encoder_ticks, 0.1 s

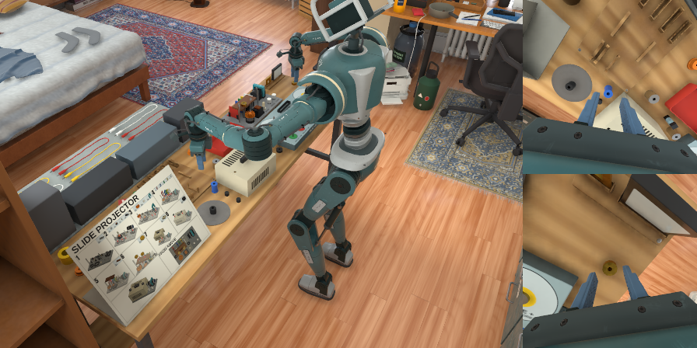R joints 67 63 -85 78 -97 73 -30, 478 -441 43, 0 0 -100, 70 -71 0, 46. L joints 94 85 -102 101 89 -82 -136, 389 467 150, 0 -1 -100, 46 -89 0, 37. Torso joints 444. Base. Camera -457 1410 1201, 39 -63 -67, -85 -52 -1
2816,2767,1082,2932,947,2880,1711,46,3115,3010,893,3202,3062,1111,506,37,444,0,0,2048

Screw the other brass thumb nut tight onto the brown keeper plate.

2812,2765,1081,2928,946,2875,1710,46,3115,3009,893,3202,3062,1110,507,37,444,0,0,2048
